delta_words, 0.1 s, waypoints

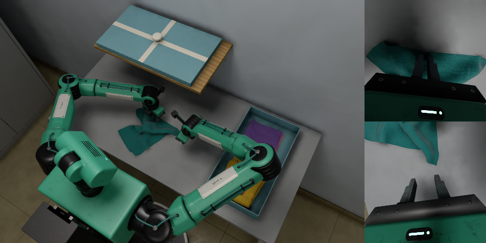R -109 1355 716, -31 91 28, 53 -8 85, 41. L -248 1434 861, 0 100 -1, 76 -1 -65, 10. Base. Camera 1452, -7 86 50, 100 8 0

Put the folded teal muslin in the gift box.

R down 1 tipaway 0 L up 1 near 1 tipaway 0 open 26 B500500500
